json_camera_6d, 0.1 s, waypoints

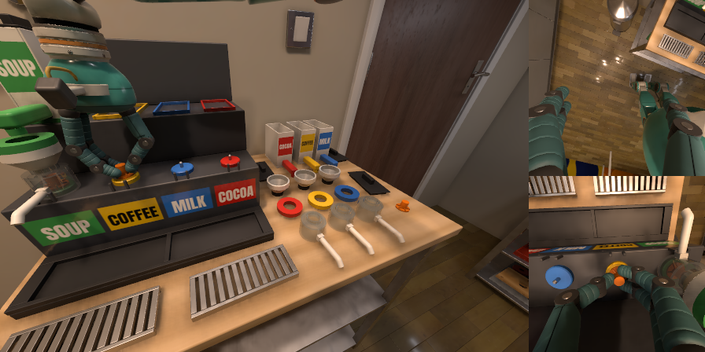R -234 -17 291, -6 86 50, -94 13 -33, 3, tips 0 -11 144, 12 9 146, -12 9 146. L -364 24 -189, 0 85 52, 79 -32 52, 126, tips 0 75 145, 12 -74 147, -12 -74 147. Base. Head -38 31. Camera 284, 0 -85 -52
{"right": {"position": [-0.234, -0.017, 0.291], "rotation": [0.349, 0.488, -0.800, -0.935, 0.128, -0.330], "gripper": 0.003, "thumb": [0.000, -0.011, 0.144], "index": [0.012, 0.009, 0.146], "middle": [-0.012, 0.009, 0.146]}, "left": {"position": [-0.364, 0.024, -0.189], "rotation": [-0.613, -0.411, 0.674, 0.790, -0.318, 0.525], "gripper": 0.126, "thumb": [0.000, 0.075, 0.145], "index": [0.012, -0.074, 0.147], "middle": [-0.012, -0.074, 0.147]}, "base": [0.000, 0.000, 0.000], "head": [-0.661, 0.547]}

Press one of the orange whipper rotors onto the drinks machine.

{"right": {"position": [-0.234, -0.003, 0.300], "rotation": [0.349, 0.493, -0.797, -0.935, 0.134, -0.327], "gripper": 0.000, "thumb": [0.000, -0.005, 0.142], "index": [0.012, 0.006, 0.144], "middle": [-0.012, 0.004, 0.144]}, "left": {"position": [-0.365, 0.024, -0.189], "rotation": [-0.614, -0.411, 0.674, 0.789, -0.320, 0.524], "gripper": 0.126, "thumb": [0.000, 0.075, 0.145], "index": [0.012, -0.074, 0.147], "middle": [-0.012, -0.074, 0.147]}, "base": [0.000, 0.000, 0.000], "head": [-0.649, 0.542]}
